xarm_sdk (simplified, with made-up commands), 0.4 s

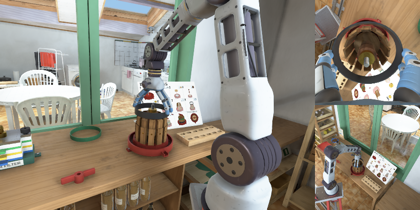R 536 -379 190, 0 0 -100, 91 -42 0, 126, tips 19 -84 141, 18 85 140, -18 84 140, -18 -85 140. Camera 498 414 437, 2 -96 -28, -100 -4 7
arm.set_servo_cartesian([535.7, -379.1, 190.2, -179.8, 0.3, 65.1])
arm.set_gripper_position(850)
arm.move_thumb(19.0, -83.7, 140.8)
arm.move_index(18.4, 84.6, 140.2)
arm.move_middle(-18.4, 84.3, 140.4)
arm.move_ring(-18.4, -84.7, 140.0)

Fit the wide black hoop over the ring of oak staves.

arm.set_servo_cartesian([534.1, -377.8, 187.7, -179.7, 0.2, 65.1])
arm.move_thumb(18.0, -47.2, 150.0)
arm.move_index(18.4, 26.6, 149.2)
arm.move_middle(-18.4, 27.4, 149.4)
arm.move_ring(-18.4, -27.2, 149.2)
